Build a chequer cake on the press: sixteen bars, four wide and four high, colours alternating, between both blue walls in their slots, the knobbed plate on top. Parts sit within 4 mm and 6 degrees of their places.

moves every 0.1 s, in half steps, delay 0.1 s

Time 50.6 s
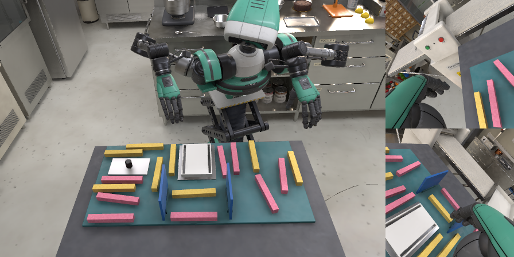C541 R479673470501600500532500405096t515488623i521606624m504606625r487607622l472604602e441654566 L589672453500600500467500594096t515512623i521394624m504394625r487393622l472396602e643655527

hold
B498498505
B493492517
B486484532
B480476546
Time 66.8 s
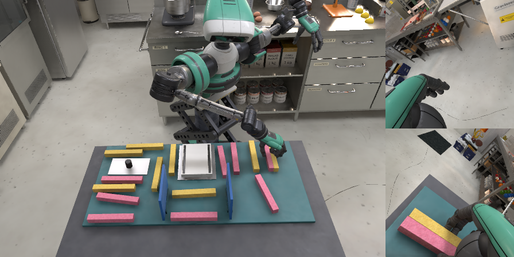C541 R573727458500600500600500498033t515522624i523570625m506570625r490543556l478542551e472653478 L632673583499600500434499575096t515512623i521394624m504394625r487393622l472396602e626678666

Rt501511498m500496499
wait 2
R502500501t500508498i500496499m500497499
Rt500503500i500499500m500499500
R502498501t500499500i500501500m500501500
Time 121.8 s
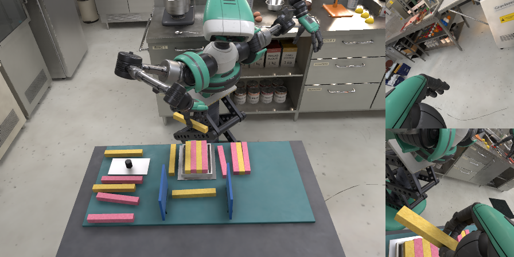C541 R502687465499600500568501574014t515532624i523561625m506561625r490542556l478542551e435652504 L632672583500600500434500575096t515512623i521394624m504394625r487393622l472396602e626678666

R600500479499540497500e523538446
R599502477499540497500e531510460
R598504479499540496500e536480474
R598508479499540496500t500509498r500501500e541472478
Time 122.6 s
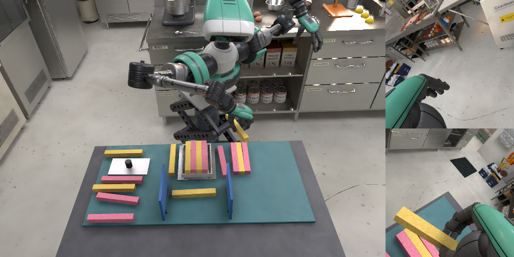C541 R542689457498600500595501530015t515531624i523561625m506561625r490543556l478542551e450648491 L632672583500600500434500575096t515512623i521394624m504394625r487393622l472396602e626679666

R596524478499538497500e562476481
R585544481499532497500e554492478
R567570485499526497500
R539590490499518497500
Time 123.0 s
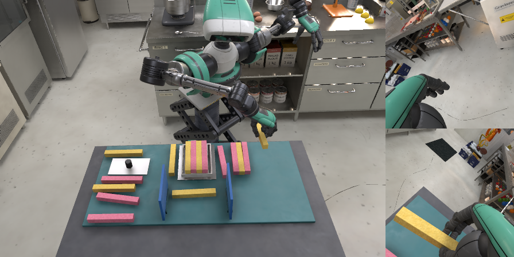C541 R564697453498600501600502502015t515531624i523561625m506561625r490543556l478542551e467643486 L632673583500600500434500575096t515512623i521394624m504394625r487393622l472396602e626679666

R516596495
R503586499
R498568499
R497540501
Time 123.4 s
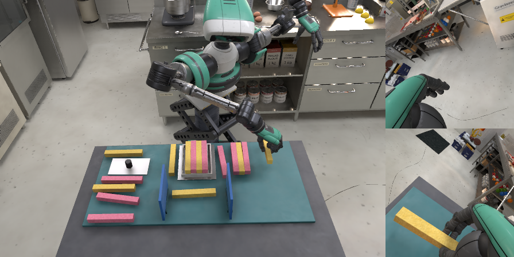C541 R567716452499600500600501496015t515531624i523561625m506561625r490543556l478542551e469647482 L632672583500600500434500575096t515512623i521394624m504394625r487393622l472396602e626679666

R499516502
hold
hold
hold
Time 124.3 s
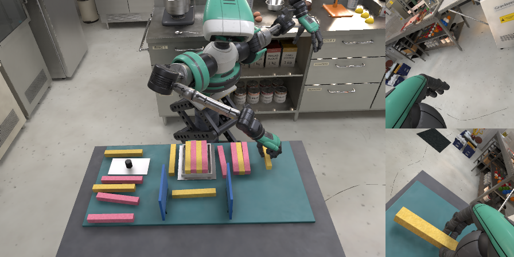C541 R568721452497600502600503496015t515531624i523561625m506561625r490543556l478542551e472648481 L632672583500600500434500575096t515512623i521394624m504394625r487393622l472396602e626679666

R500528500
R499524502e510500497
R499514502e506496500
Re500500500
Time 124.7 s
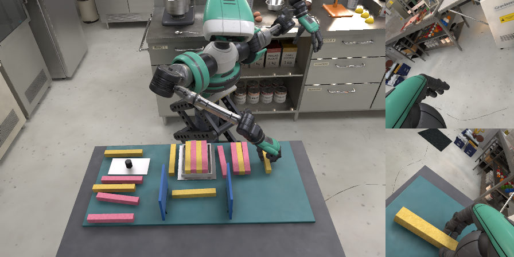C541 R568726452497600502600503496015t515531624i523561625m506561625r490543556l478542551e473648480 L632672583500600500434500575096t515512623i521394624m504394625r487393622l472396602e626678666

hold
hold
hold
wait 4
Rt500505498i500498499m500498499
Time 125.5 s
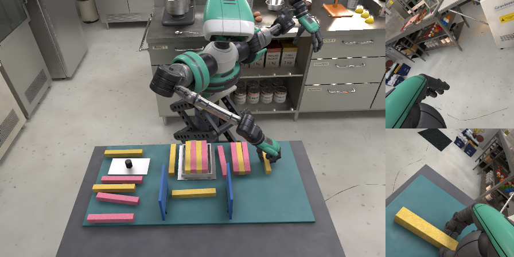C541 R568727452497600502600503496015t515531624i523561625m506561625r490543556l478542551e473649480 L632672583499600500434500575096t515512623i521394624m504394625r487393622l472396602e626679666

Rt501500500i500499500m500499500
Rt500499500i500501500m500501500
Rt500499500i500502500m500502500
Rt500498500i500503500m500503500
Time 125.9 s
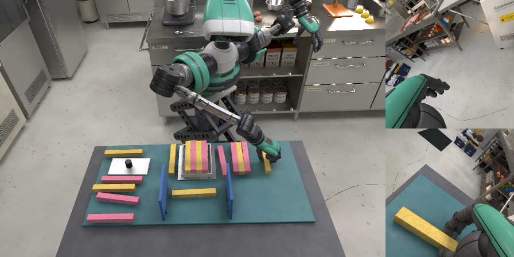C541 R568727452497600502600503496018t515529624i524562625m506562625r490543556l478542551e473649480 L632672583500600500434500575096t515512623i521394624m504394625r487393622l472396602e626679666

R501498503t500498500i500503500m500503500
R500498513498500499500t500492500i500508500m500509500r500499502l500499503
R497498520497500497500t500487500i500513500m500514500r501497504
R499496515496500499500t500483500i500518500m500517500r500498506l501498506
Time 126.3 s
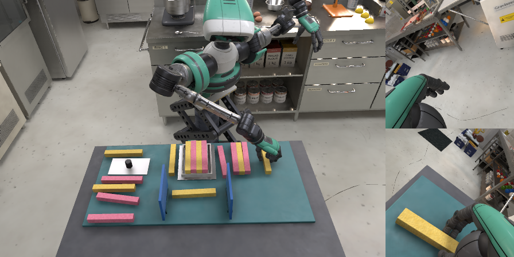C541 R568727453498600501600503496029t515525624i524568625m506568625r490542557l478541552e472648481 L632673583499600500434499575096t515512623i521394624m504394625r487393622l472396602e626679666

R501496504497500503500t500482500i500519500m500518500r500499503
R503492497499500510500t500481500i500519500m500518500r500500502l500500503
R500490494500500519500t500481500i500516500m500518500r500500502l500500502e524494498
R492488497500500523500t500483499i500514500m500518500l500500502e520498496
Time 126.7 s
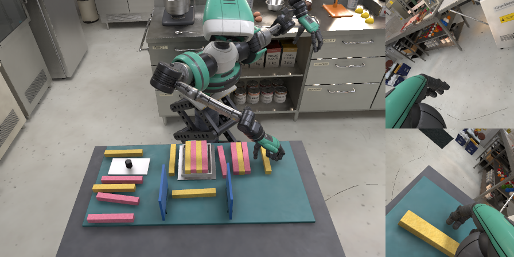C541 R568725454493600500600507496074t515503625i524591625m506591625r490540562l478540557e473646482 L632672583500600500434500575096t515512623i521394624m504394625r487393622l472396602e626679666

R483488500500500523500m500512500r500500502e513498498
R468492502501500515500i500505500r500500502
R453498503i500503500r500500502l501500501
R444500504i500502499r500500502
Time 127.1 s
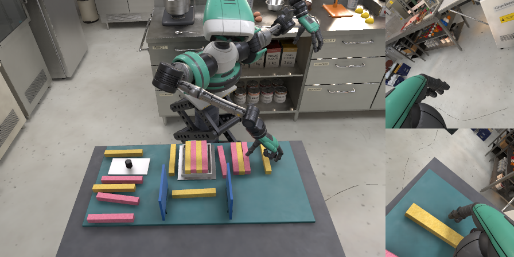C541 R561724454480598500598520496096t515489623i524604625m506606625r490540565l478539559e472646482 L632673583499600500434499575096t515512623i521394624m504394625r487393622l472396602e626679666

R444498502
R449498501
R453500503
R454500503
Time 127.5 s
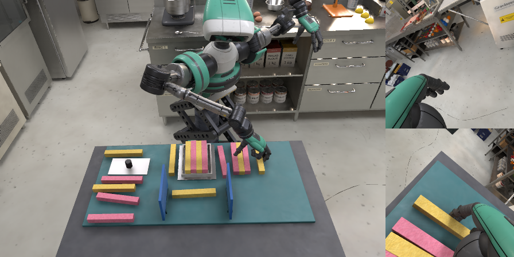C541 R549723455480598500598520496096t515489623i524605624m506606625r490540566l479539560e461649484 L632672583499600500434499575096t515512623i521394624m504394625r487393622l472396602e626679666

R459500503501500498500
R476504502499500489500
R494510504498500480500
R501510509500500477500
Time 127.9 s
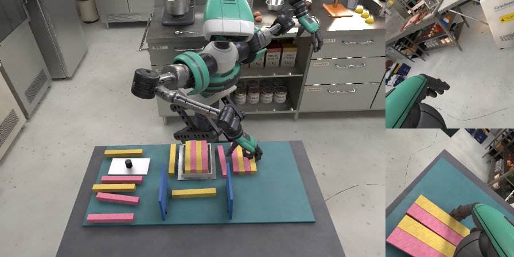C541 R544725455488599500599512496096t515489623i524605624m506606625r490540566l479539560e451656486 L632672583499600500434499575096t515512623i521394624m504394625r487393622l472396602e626679666

R499508510500500477500
R497506508499500485500
hold
hold
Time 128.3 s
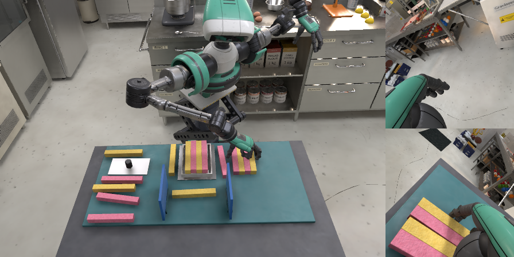C541 R544726457499600499600500496096t515489623i524605624m506606625r490540566l479539560e444665488 L631672583499600500434500575096t515512623i521394624m504394625r487393622l472396602e626679666

hold
Re504486501
R499500502e511460506
R501498503501500498500e516444510
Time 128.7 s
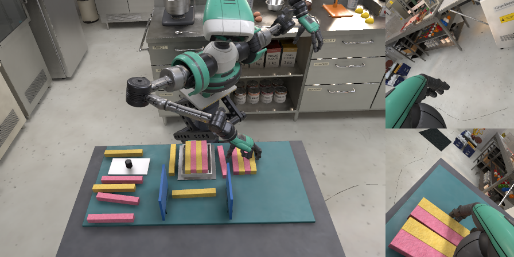C541 R544726457499600500600501496096t515489623i524605624m506606625r490540566l479539560e444664488 L632672583500600500434500575096t515512623i521394624m504394625r487393622l472396602e626678666

Re520446509
Re520450509
hold
R498500499
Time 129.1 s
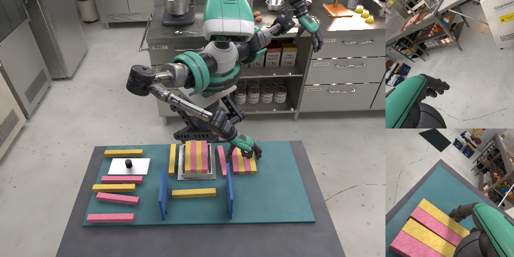C541 R545726457500600500600500496096t515489623i524605624m506606625r490540566l479539560e449652490 L632672583500600500434500575096t515512623i521394624m504394625r487393622l472396602e626678666

hold
hold
hold
R500500500t500506501i500493501m500497500
R500502500t500511501i500488501m500492500
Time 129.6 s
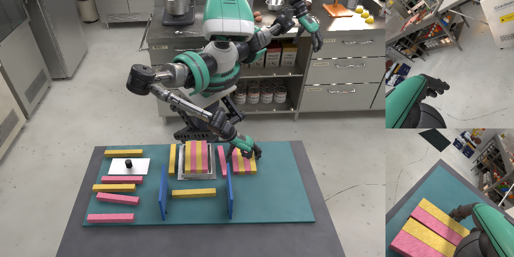C541 R544726457500600500600500496096t515490624i524604624m506605625r490540566l479539560e448652490 L632672583499600500434500575096t515512623i521394624m504394625r487393622l472396602e626678666

Rt500514501i500485501m500488500
Rt500511500i500500501m500488500
Rt500501501i500498501m500501500
Rt500505501i499496500m500501500r500500499l500500499
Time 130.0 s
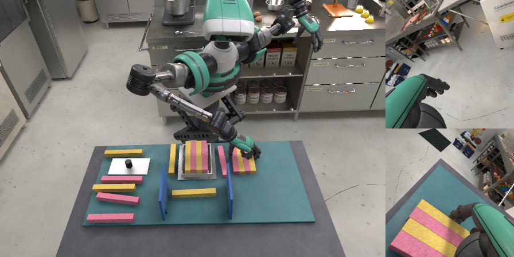C541 R544726457500600500600500496083t515499624i524597626m506596625r490540566l479539560e448652490 L632672583499600500434500575096t515512623i521394624m504394625r487393622l472396602e626678666

Rt500509501i499492500m500498500r500500497l500500497
Rt501512501m500496500
Rt501512501i500493501m500495500r500500497
Rt501512501i500492501r500500497l501500498
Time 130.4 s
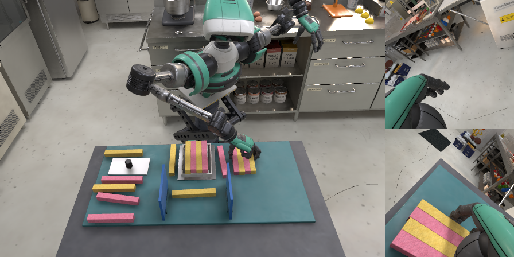C541 R544726457500600500600500496080t515501625i524595625m506596625r490540563l479540557e448652490 L632672583500600500434500575096t515512623i521394624m504394625r487393622l472396602e626678666

Ri500492501m500496500l501501498
Rt500511500r500500497l501501498
Rr500500497l500500498
R500496500l500500498
R500482500m500496500r500501497l500500498e500490506
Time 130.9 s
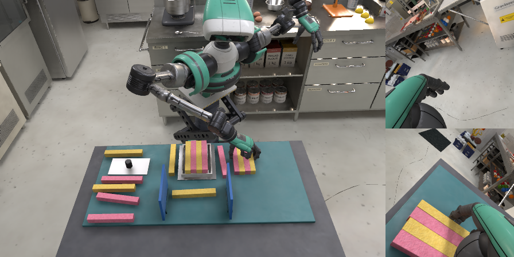C541 R544726457500600500600500496077t515502625i524594626m507595625r490540559l479540554e448652490 L632672583500600500434500575096t515512623i521394624m504394625r487393622l472396602e626678666

R494466500i499492500l500501498
R468456500t501509501
R441456499500498500500r499501499l500501499
R418460499t501510501i500493501r499501499l500501499e444508551
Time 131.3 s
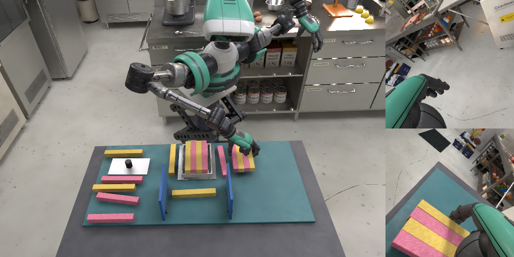C541 R542721456500600500600500496077t515502625i524593625m507594625r490541557l479541552e445652493 L632673583499600500434499575096t515512623i521394624m504394625r487393622l472396602e626679666

R404466501501498503500i500494501m500498500e449492563
R398468501r500502499e455486569
R394470500501498503500e461486571
R395474498m499497500e466488569
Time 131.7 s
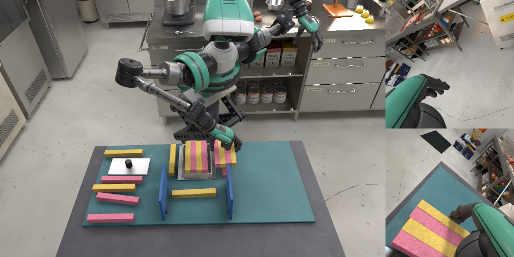C541 R519712456500600499600500497077t515502625i524593625m507595625r490543556l478542551e431651510 L632673583499600500434499575096t515512623i521394624m504394625r487393622l472396602e626679666

R398478497e469500559
R416490499e473514541
R439506498m500497500e483514526
R468510500
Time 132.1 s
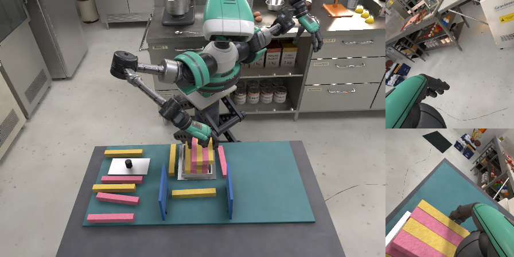C541 R500709456500600500600500497077t515502625i524593625m506595625r490543556l478542551e426653520 L631672583500600500434500575096t515512623i521394624m504394625r487393622l472396602e626678666

R489504501
hold
R500498500
hold
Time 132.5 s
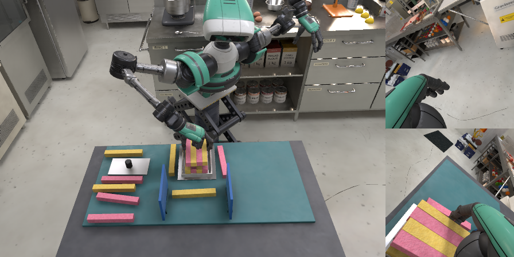C541 R497710456499600500600501497077t515502625i524593625m506595625r490543556l478542551e426653520 L632672583499600500434500575096t515512623i521394624m504394625r487393622l472396602e626678666

hold
R500498500
Ri500493500
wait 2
Ri499493501
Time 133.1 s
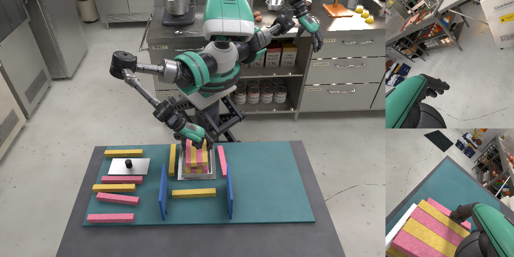C541 R497710456499600500600501497077t515502625i524593625m506595625r490543556l478542551e426653520 L632672583500600500434500575096t515512623i521394624m504394625r487393622l472396602e626678666

hold
hold
hold
R500508500498500499500
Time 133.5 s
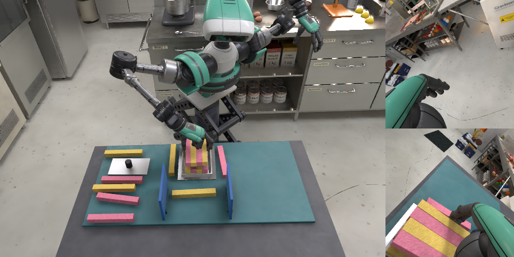C541 R497710456499600500600501497077t515502625i524593625m506595625r490543556l478542551e426653520 L632672583500600500434500575096t515512623i521394624m504394625r487393622l472396602e626678666

R498518499496502499500t500510500
R498520499
R500516500498502499500
hold
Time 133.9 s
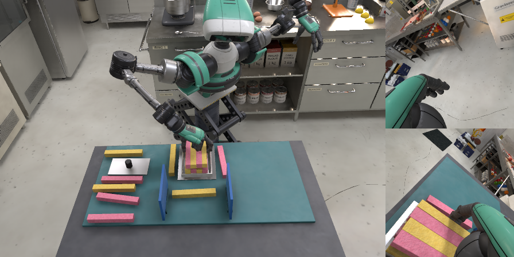C541 R497714455500600498600500496077t515502625i524593625m506595625r490543556l478542551e425653521 L632672583500600500434500575096t515512623i521394624m504394625r487393622l472396602e626678666

hold
R500498500
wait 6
Ri500492501
hold
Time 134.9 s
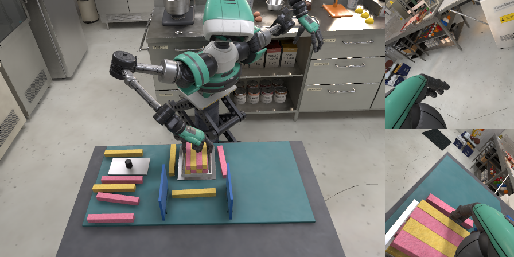C541 R497714455500600498600500496077t515502625i524593625m506595625r490543556l478542551e425653521 L632672583500600500434500575096t515512623i521394624m504394625r487393622l472396602e626678666

Rt500506501i500495501m500498500
R500500500t500502500i500499500m500499500
Rt500499500i500501500m500501500
R498500499t500499500i500502500m500502500
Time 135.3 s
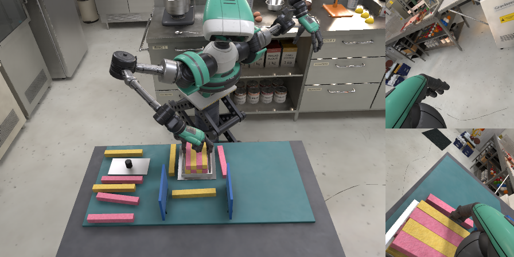C541 R497714455500600498600500496078t514501625i524593626m506595625r490543556l478542551e425653521 L632672583500600500434500575096t515512623i521394624m504394625r487393622l472396602e626678666

Rt500499500i500502500m500502500
Rt500498500i500502500m500503500
R500496500t500493500i499506500m500507500r500499502l500499501
R500486500t501490499i499508499m500509500r500496504l500500503
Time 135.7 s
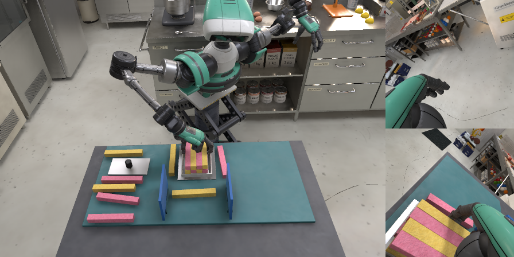C541 R497715455500600498600500496085t514498624i524597625m506598625r490543556l478542551e425653521 L632672583500600500434500575096t515512623i521394624m504394625r487393622l472396602e626678666

R500476500t501493499m500505500r500499505l501498504
R499466502r500499503l501498506
R499466502r500501505
R500480500l500499504
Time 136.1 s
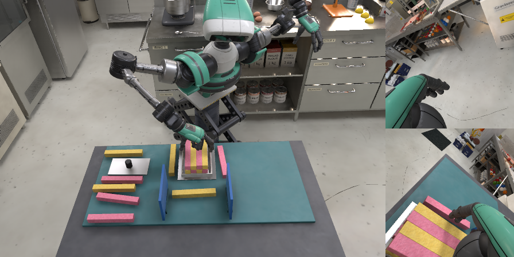C541 R497710455500600498600500496096t515489624i523604625m507605625r490541561l479540555e425653521 L632672583500600500434499575096t515512623i521394624m504394625r487393622l472396602e626678666

hold
Rr500500502
hold
Rr500499501
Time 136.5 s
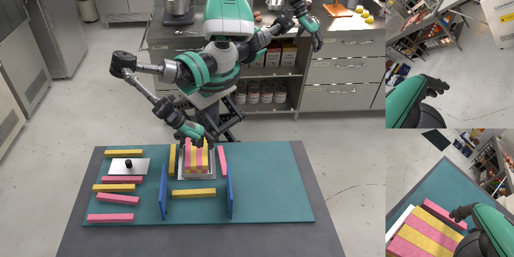C541 R497707455500600498600500496096t515489624i523605625m507605625r490541565l478539559e425653522 L632672583500600500434499575096t515512623i521394624m504394625r487393622l472396602e626678666

Rt500504501i500498501r500499501
R491496495500506500500t500509501i500491501m500494500
R479492487500514500500t500514501i500486501m500488500
R463486479500524500500t500512500m500488500e493504519
R450482472500532500500t500510500i501491500m500488500e492502525
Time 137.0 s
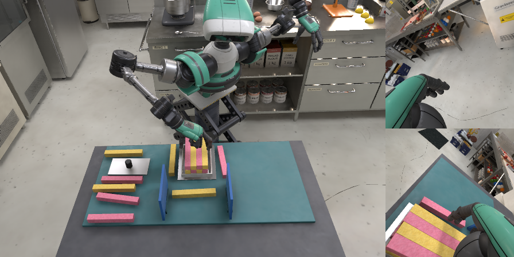C541 R494706453500600498599500489079t515500625i523593626m506596625r490540566l478539559e424653524 L632673583499600500434499575096t515512623i521394624m504394625r487393622l472396602e626679666

R445480468500536500500t500510500i501490500m500488500e492504523
R444478466500538500500t500513500i500490500m500488500e493504521
R444482466500538500500t500511500i500490500m500488500e496500518
R445480464500538500500t500510500i500489500m500488500e497502516
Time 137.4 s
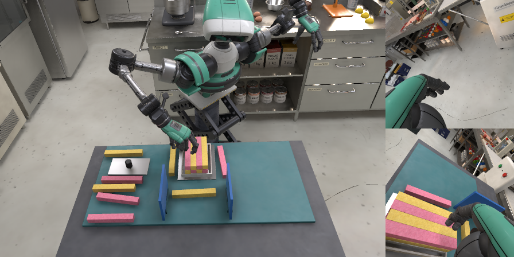C541 R482702446500600498593499462053t515514625i524582626m506582626r490540566l478539559e423653529 L632672583499600500434500575096t515512623i521394624m504394625r487393622l472396602e626678666

R444480466500538500500t500509500i500489500m500489500e498502512
R444482466501538503500t500502499i500497499m500498499
R444482466499538502500t500499500i500498500m500499500
R444484466500538500500t500502500i500498500m500498500
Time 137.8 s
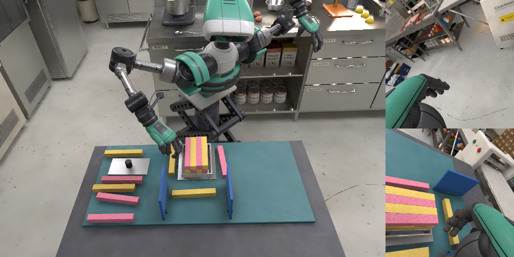C541 R470698439499600499578500437035t515522624i524572625m506572625r490540566l478539559e423652531 L632672583500600500434500575096t515512623i521394624m504394625r487393622l472396602e626679666

R444488466500538500500t500504500i500496500m500496500e499498502
R444494466500538500500t500501500i500498500m500499500
R444504466500538500500t500501500m500499500
R444516466499538502500
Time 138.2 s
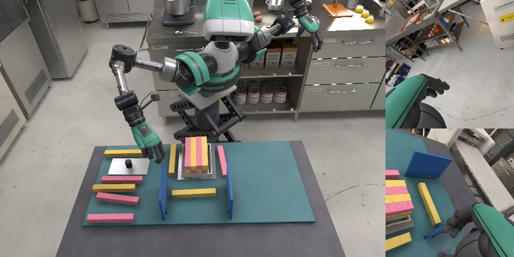C541 R457696431500600500557500418031t515523625i524569626m506570625r490540566l478539559e424650531 L632672583500600500434500575096t515512623i521394624m504394625r487393622l472396602e626678666

R446526467499538502500t500501500
R446532467500538500500
R443536468500538500500
R443536468499538502500
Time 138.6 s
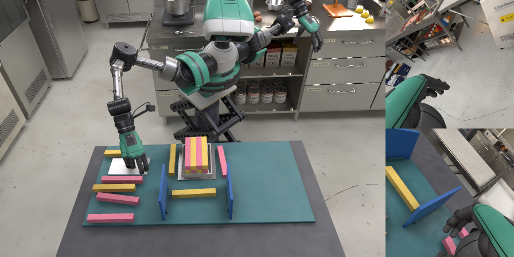C541 R445702424500600500531500405031t515524625i524570626m506569625r490540566l478539559e426648528 L632673583499600500434500575096t515512623i521394624m504394625r487393622l472396602e626678666

R444538466499538502500
R444538466498538499500
R446540467498538499500e521486465
R446542467499538502500
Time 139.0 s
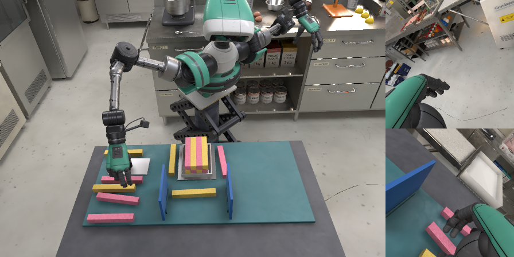C541 R433710417501600500503500400031t515524625i524570626m506569625r490540566l478539559e429645522 L632672583500600500434500575096t515512623i521394624m504394625r487393622l472396602e626679666

R457544472499530502500
R469542481500522500500
R480528491500514500500
R492512497
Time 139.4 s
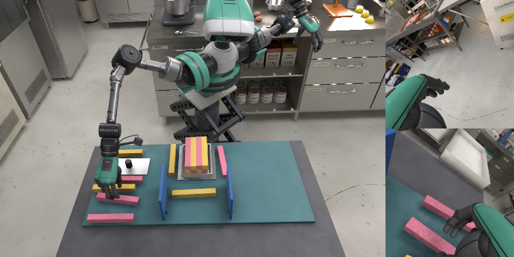C541 R424719411501600500483501402031t515524625i524570626m506569625r490540566l478539559e432646516 L632672583500600500434500575096t515512623i521394624m504394625r487393622l472396602e626679666

hold
hold
hold
hold
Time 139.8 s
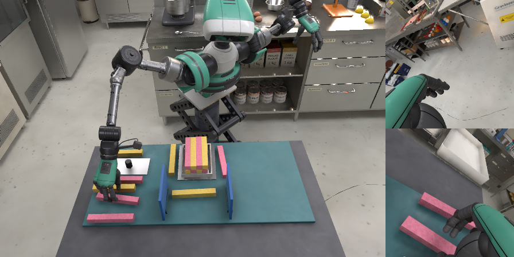C541 R424720411500600500482500402031t515524625i524570626m506569625r490540566l478539559e432645515 L632672583500600500434500575096t515512623i521394624m504394625r487393622l472396602e626679666

R501498498
hold
R501500498
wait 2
R500514500
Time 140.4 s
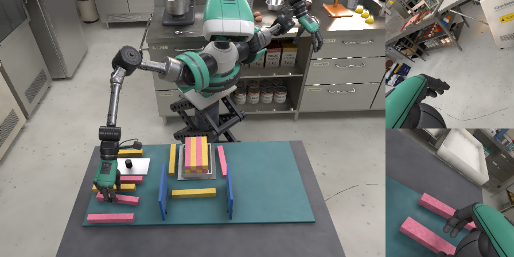C541 R424719411500600500482500402031t515524625i524570626m506569625r490540566l478539559e432646515 L632672583500600500434500575096t515512623i521394624m504394625r487393622l472396602e626679666

R501528498497500501500
R501532498
R500524500
R500512500
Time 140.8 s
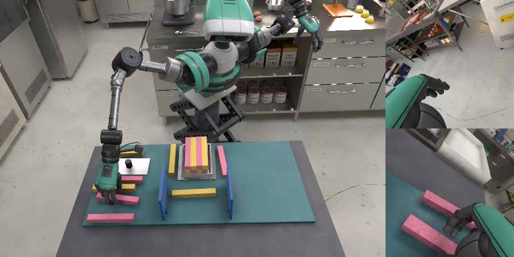C541 R424725411500600499482499402031t515524625i524570626m506569625r490540566l478539559e432647513 L632672583500600500434499575096t515512623i521394624m504394625r487393622l472396602e626679666

hold
hold
R499500502t500503500i500496500m500497500
Rt500505500i500494500m500495500
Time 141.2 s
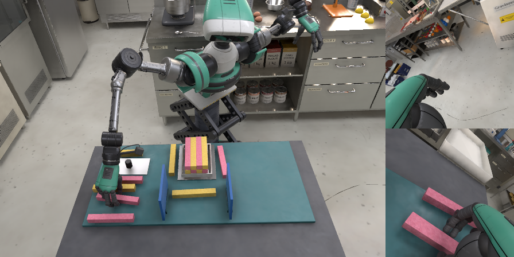C541 R424726411500600499482499402031t515524625i524570626m506569625r490540566l478539559e432647513 L632672583500600500434500575096t515512623i521394624m504394625r487393622l472396602e626679666

R500500500t500505500i500494500m500495500
Rt499505500i500494500m500495500
Rt499505500i500494500m500495500
R500500500t499500500i500498500m500495500
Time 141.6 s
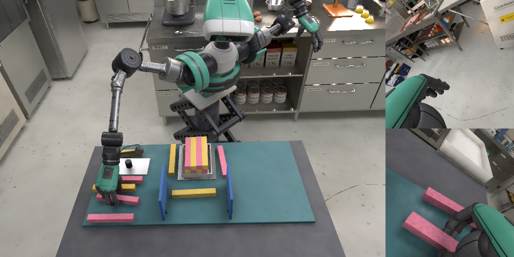C541 R424726411500600499482499402020t515528625i524563626m506563626r490540566l478539559e432647513 L632672583500600500434500575096t515512623i521394624m504394625r487393622l472396602e626679666

Rt500504499i499497499m500499499
R500498500t501509497i499496498m500498498r500500498l501500498
R500486500t502514496i499494498m500497498r500500497
R496472499500498500500t501512496m500495498l501501497
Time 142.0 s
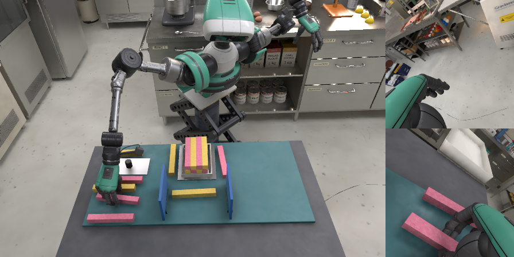C541 R424726411500600499482499402017t515530624i524562626m507562625r490540565l479539558e432647513 L632672583500600500434499575096t515512623i521394624m504394625r487393622l472396602e626679666

R484464497500490500500t501511497i499493498m499494498r500500497
R473466493502482501500r500500497l501500498
R471480492503480499500l500500498
R477494492501482498500r500500497l500500498
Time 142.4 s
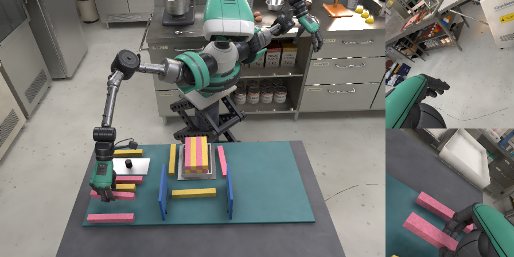C541 R419719409500600500492500400015t515531624i524561625m506561625r490540561l479539555e428652515 L632672583499600500434500575096t515512623i521394624m504394625r487393622l472396602e626679666

hold
R496498499r500501497l500501498
R500498500
hold
